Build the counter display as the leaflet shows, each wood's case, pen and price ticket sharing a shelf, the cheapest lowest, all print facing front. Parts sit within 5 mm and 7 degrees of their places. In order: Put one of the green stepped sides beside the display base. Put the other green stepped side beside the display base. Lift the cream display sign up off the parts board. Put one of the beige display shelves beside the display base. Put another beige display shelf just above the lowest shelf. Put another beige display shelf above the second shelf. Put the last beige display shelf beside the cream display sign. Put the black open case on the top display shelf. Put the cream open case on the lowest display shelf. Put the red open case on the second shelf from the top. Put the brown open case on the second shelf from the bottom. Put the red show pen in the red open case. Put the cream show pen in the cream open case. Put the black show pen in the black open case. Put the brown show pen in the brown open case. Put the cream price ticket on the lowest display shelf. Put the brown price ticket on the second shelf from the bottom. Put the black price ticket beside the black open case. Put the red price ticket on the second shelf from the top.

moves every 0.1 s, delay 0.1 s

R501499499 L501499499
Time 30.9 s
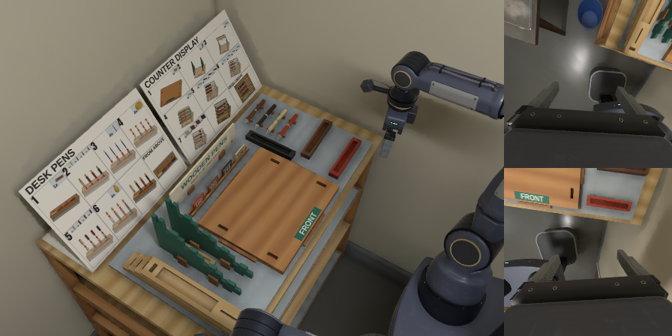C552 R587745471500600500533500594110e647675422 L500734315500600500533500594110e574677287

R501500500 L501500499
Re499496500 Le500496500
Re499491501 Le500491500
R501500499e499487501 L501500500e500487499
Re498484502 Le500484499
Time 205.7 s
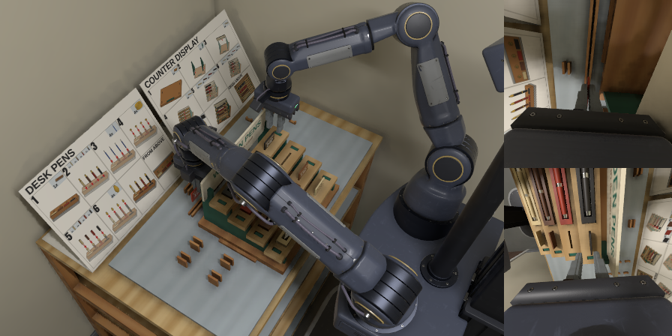C552 R515749485499600500415499553028e589671491 L462781457500600501585500447003e504694398

R549495522 L503441500
R549497522499500500512 L506442501
R550497522 L512443503
R550497522500500500512 L519445504501500499500
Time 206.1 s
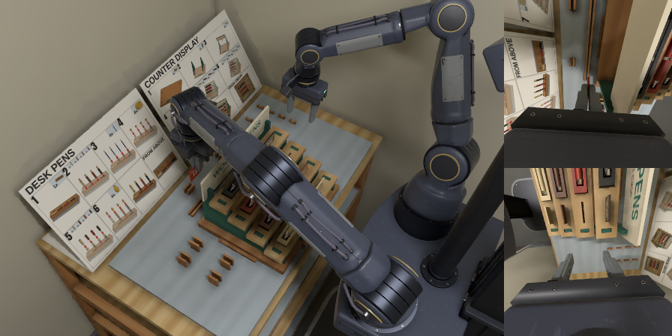C552 R534747495499600500415500553056e607664491 L463757458500600500585500447003e508685395

R549497522 L528451507
R548497521500500499512 L535458510502500499500
R548498522 L545469514502500498500
R543501519 L551480515502500498500
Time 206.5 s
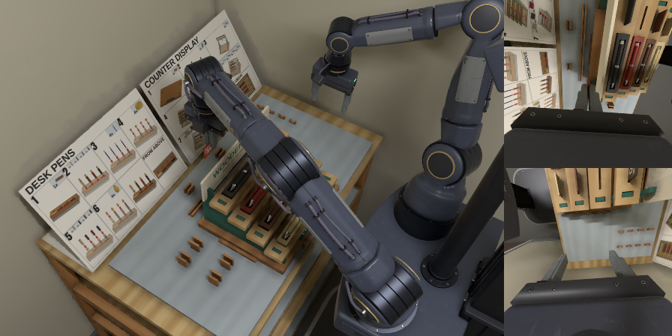C552 R554746504500600500415500553080e623660485 L475738462501600503585501447003e515677393

R528509511 L553495516502500498500
R512515504 L554506516503500498500
R502512500 L552517515503500498500
L550524515503500498500
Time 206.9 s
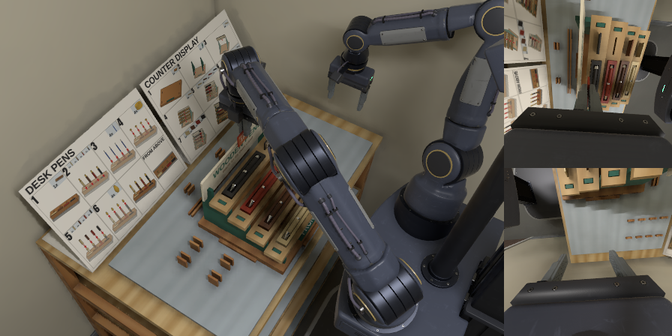C552 R564750509500600499415500553080e629658481 L497737469504600506585500447003e522671393

L548530513503500498500
L546535513503500498500
L540536511
L536537510502500499500
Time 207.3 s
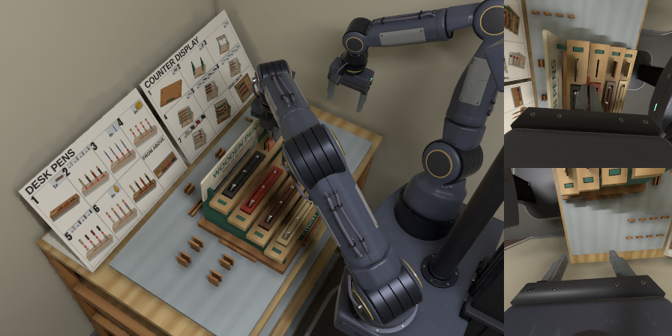C552 R564751509500600500415500553080e629658481 L516750475506599509585500447003e526670395

L523533506
L510525502
L502514499
hold
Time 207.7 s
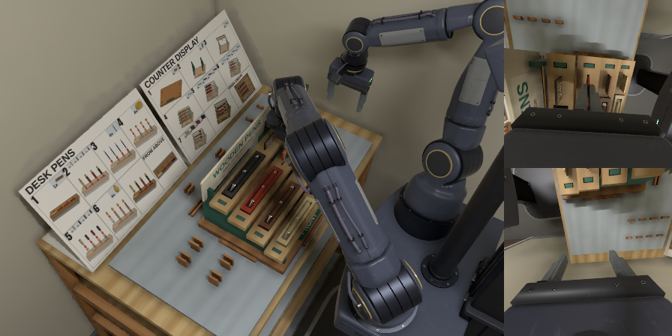C552 R563751509500600500415500553080e629658481 L524763478506599511585500447003e528672400

hold
L500499499
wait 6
L500499498
hold
hold
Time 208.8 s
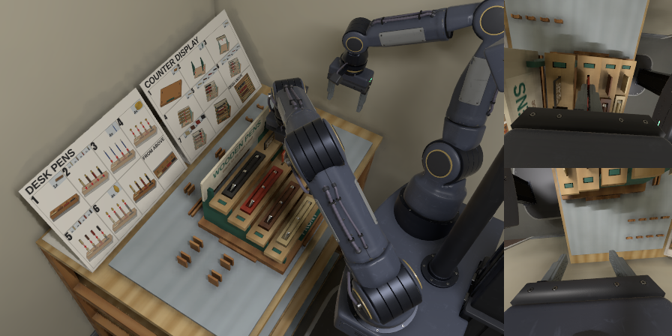C552 R563751509500600500415500553080e629658481 L523763477506599511585500447003e527672400

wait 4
L501503498501500499500
L501506498502500499500
L500507499
L500506499
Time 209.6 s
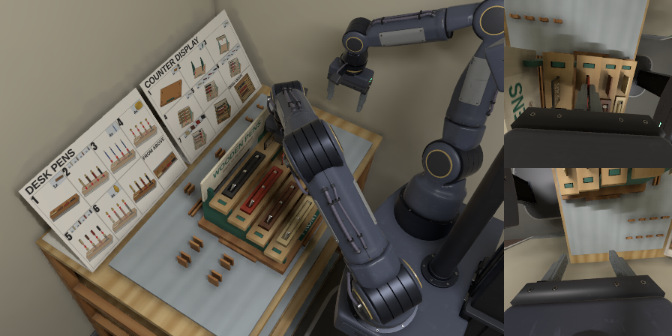C552 R563751509500600500415500553080e629658481 L524765477507599512585500447003e527672400

L499504498
L499503497499500500500
L501506499494500504500
L502510501488500508500
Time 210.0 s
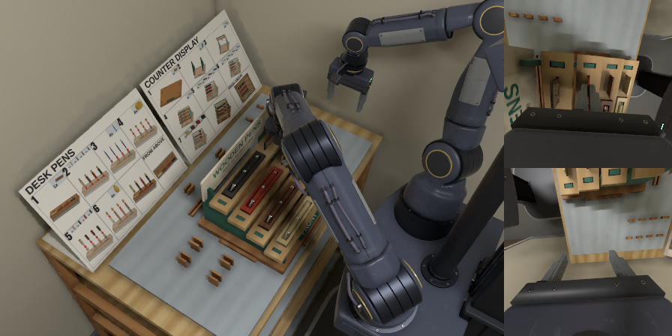C552 R563751509500600500415500553080e629658481 L523767477507599511585500447003e526673400

L503508502490500507500
hold
hold
hold
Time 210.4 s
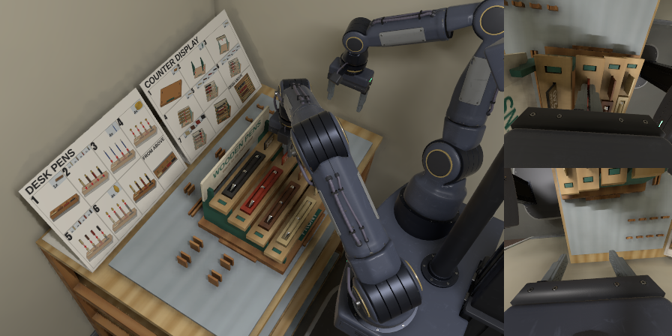C552 R564751509500600500415500553080e629658481 L524770478500600500585500447003e530675408

L500499498500500500511
hold
hold
hold
hold
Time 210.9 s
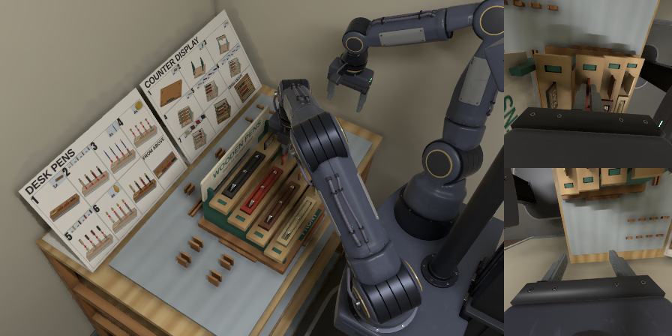C552 R563751509500600500415500553080e629658481 L524770478500600500585500447013e530675408

hold
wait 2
L501489499
L501478497500500500512
L504468489
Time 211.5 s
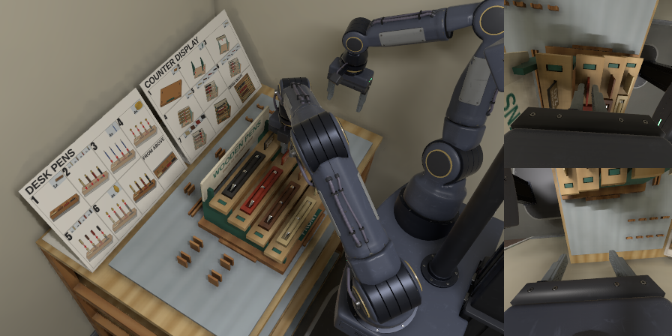C552 R563751509500600500415500553080e629658481 L524767478500600500585500447014e530675407

L506464478500501500530
L509462468
L511463462500500500540
L512465461499500500535
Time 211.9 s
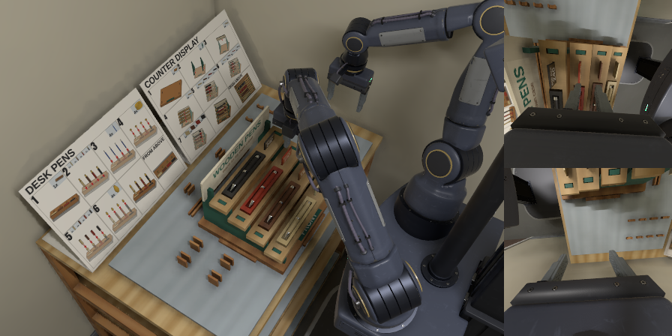C552 R563751509500600500415500553080e629658481 L526753469500600501584501446034e533667397

L511464461499500500538
L511466461
L510471464500500499510
L507488475
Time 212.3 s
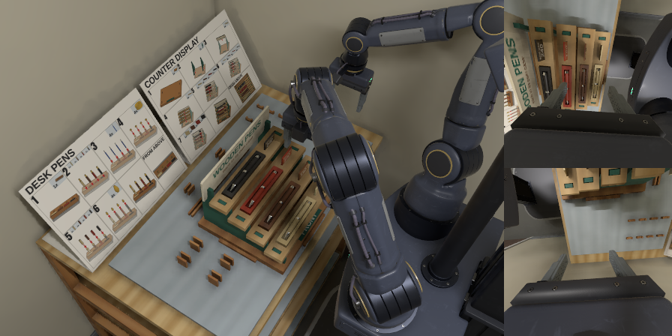C552 R563751509500600500415500553080e629658481 L531739453500600500585501447080e537659380

L503506489
L501511497
hold
hold
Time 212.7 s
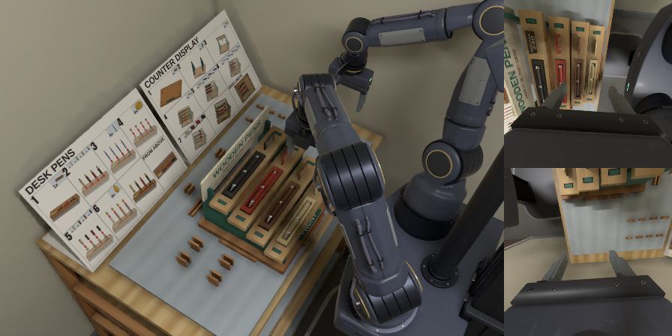C552 R563751509500600500415500553080e629658481 L532740449500600500584500446080e538657374

hold
hold
hold
hold
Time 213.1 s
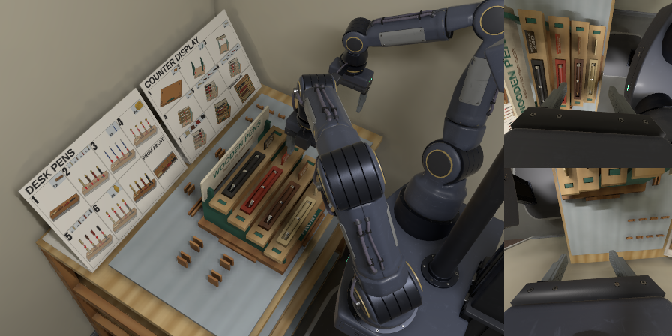C552 R563751509500600500415500553080e629658481 L532740449500600500585500447080e538657374

hold
hold
hold
hold
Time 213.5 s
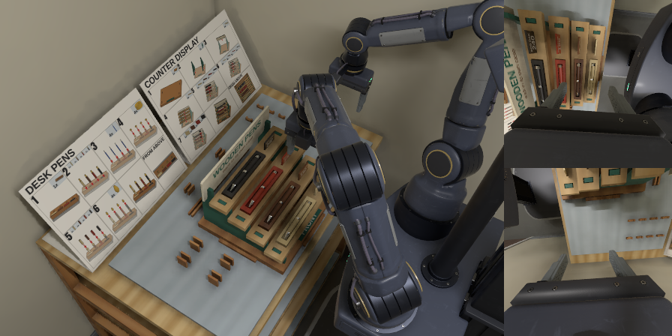C552 R563751509500600500415500553080e629658481 L532740449500600500585500447080e538657374

done
